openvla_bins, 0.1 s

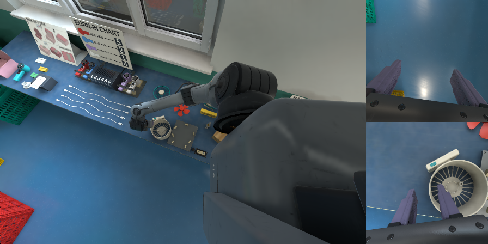R -237 9 939, 2 -1 100, 100 6 -2, 40. L -192 670 616, -13 33 94, 50 -79 35, 94. Base. Head -86 69. Camera 1015, 0 -36 -93

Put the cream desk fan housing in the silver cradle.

129 132 139 128 129 128 109 128 128 128 128 128 128 255 128 128 128 128 128
